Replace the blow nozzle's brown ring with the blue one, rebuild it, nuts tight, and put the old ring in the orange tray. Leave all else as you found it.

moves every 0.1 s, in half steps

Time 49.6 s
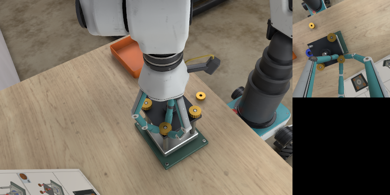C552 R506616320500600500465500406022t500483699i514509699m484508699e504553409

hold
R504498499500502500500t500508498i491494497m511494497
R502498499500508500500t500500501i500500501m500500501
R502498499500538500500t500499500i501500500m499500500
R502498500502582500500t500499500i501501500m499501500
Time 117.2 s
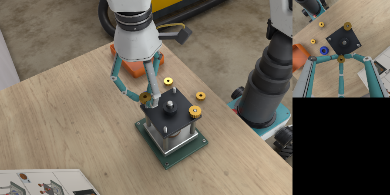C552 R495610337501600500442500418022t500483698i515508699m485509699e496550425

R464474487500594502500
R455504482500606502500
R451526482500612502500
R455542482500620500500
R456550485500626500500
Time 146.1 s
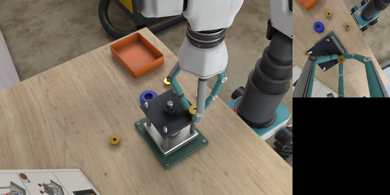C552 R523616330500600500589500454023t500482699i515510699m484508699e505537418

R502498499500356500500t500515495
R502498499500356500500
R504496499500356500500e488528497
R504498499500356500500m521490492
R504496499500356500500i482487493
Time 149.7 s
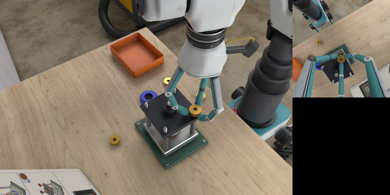C552 R523616330500600500446500416027t500480699i517511699m483510699e499556415

R504498501500652500500t500497500i502502500
R502498500500654500500t500498500i503501500m497501500
R502498499500654500500t500498500e503482505
R502498499500656500500i502500500
R504498501500656500500t500498501i502500500
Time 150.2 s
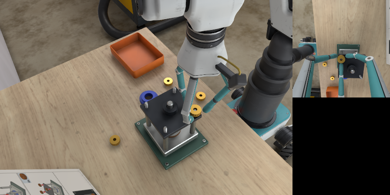C552 R523615330500600500400500507034t500477699i520512699m480512699e499553416

R502498500500656500500
R502498500500654500500
R502498499500654500500
R504498499500654500500
R504498499502656500500e508476502
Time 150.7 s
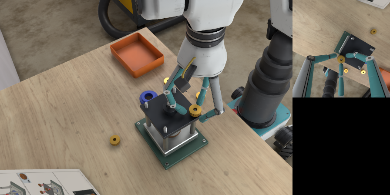C552 R523616330501600500460501592036t500475700i521512699m480512699e500550416

R502498500502656500500
R502498499502656500500
R502498500500654500500
R504498499500654502500
R502498500500654502500
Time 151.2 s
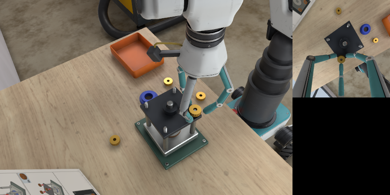C552 R523616330500600500562500578036t500475700i521512699m480512699e502545417

R504498499500656500500
R502498499500656500500
R504498499500648500500e513474499
R502498499500606500500
R504498501500560500500
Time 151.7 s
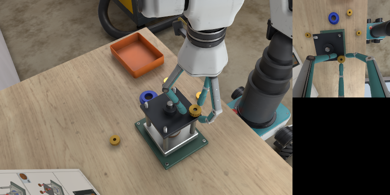C552 R523615330500600500599500488036t500475700i521512699m480512699e504539418

hold
hold
hold
hold
R502498499500496500500t500505500i496498500m504498500
R502498499500490500500
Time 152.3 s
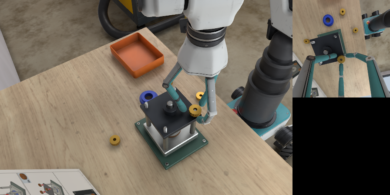C552 R523615330500600500597500477034t500476700i521512699m480511699e504539418

R502498499500476500500t500506500i496498500m504498500
R504498499500458500500t500505500i496498500m504498500
R504498499500424500500t500504500i496498500m504498500
R504498499500392500500t500502500i500499500m501500500
R502498499500368500500t500508497i493495497m508496497
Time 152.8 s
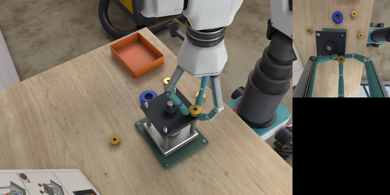C552 R523615330500600500599500515025t500482700i516510700m484509700e503541418

R502498499500358500500t500514495i486490494m516492494
R502498500500354502500t500518493i480488492m522488491e492520498
R504498501500352502500
R504498501500352502500
R504498501500352500500i482487492
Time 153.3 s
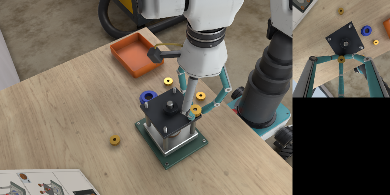C552 R523616330500600500540500592022t500483699i515510699m485508699e501546417

R504498501500352500500
R504498501500350500500
R502498500500350500500
R502498500500352500500
R502498500500352500500t500514496i484490494m517491493
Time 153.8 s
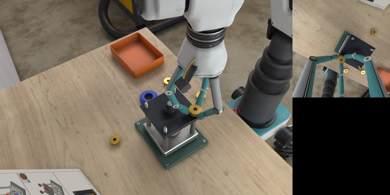C552 R523616330500600500441500581022t500483699i515509699m485508699e500551416

R502498500500352500500
R502496500500350500500
R502496499500350500500
R502496499500352500500e499510498
R504494499500352500500
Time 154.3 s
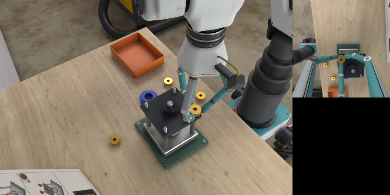C552 R523615330500600500401500490022t500483699i515509699m485509699e499554415

R504494499500352500500t500516495i482489493m519489493
R504494499500352500500t500517494i480489492m520488492
R502496499500352500500
R502496500500358500500
R502498500500396500500
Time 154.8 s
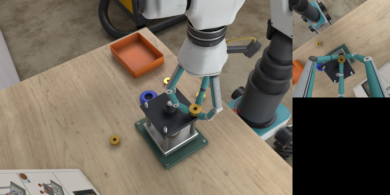C552 R523615330500600500458500409021t500484699i515509699m485509699e499557415

hold
hold
hold
hold
hold
